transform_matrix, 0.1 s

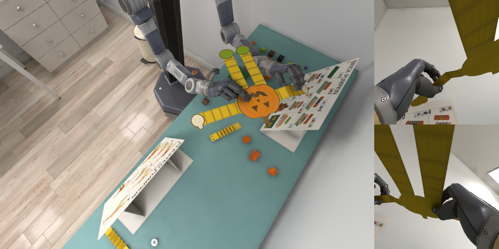R 701 -41 337, 90 42 -7, 8 0 100, 0, tips 15 40 124, 24 50 126, 6 50 125, -10 41 59, -20 38 54. L 752 153 314, 98 -20 -9, -14 -22 -97, 14, tips 15 -32 125, 24 -61 125, 7 -62 125, -10 -40 65, -21 -39 59. Base. Camera 910 -362 920, -35 14 -93, 47 88 -4
right matrix: -0.419 0.082 0.904 0.701 0.907 -0.004 0.421 -0.041 0.038 0.997 -0.072 0.337; gripper: 0.000; thumb: 0.015 0.040 0.124; index: 0.024 0.050 0.126; middle: 0.006 0.050 0.125; ring: -0.010 0.041 0.059; little: -0.020 0.038 0.054
left matrix: -0.174 -0.137 0.975 0.752 -0.955 -0.220 -0.201 0.153 0.242 -0.966 -0.092 0.314; gripper: 0.014; thumb: 0.015 -0.032 0.125; index: 0.024 -0.061 0.125; middle: 0.007 -0.062 0.125; ring: -0.010 -0.040 0.065; little: -0.021 -0.039 0.059
base: 0.000 0.000 0.000

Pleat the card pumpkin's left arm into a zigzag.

right matrix: -0.419 0.082 0.904 0.701 0.907 -0.004 0.421 -0.041 0.038 0.997 -0.073 0.337; thumb: 0.019 0.071 0.108; index: 0.019 0.033 0.118; middle: 0.005 0.036 0.116; ring: -0.010 0.040 0.059
left matrix: -0.161 -0.148 0.976 0.754 -0.938 -0.285 -0.198 0.167 0.308 -0.947 -0.093 0.308; index: 0.025 -0.061 0.126; middle: 0.007 -0.061 0.125; ring: -0.009 -0.041 0.066; little: -0.021 -0.039 0.060
